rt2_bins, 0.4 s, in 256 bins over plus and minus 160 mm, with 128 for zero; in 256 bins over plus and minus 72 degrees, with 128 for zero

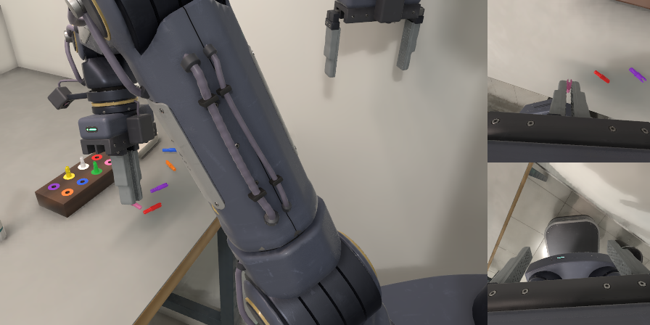R 377 5 199, 0 0 -100, 0 -100 0, 110. L 312 382 63, -35 -2 -94, 79 -55 -28, 7. Camera -231 340 474, 80 -18 -57, -22 -97 0

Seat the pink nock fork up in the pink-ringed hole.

0 128 128 128 128 128 128 0 173 135 141 183 109 144 255
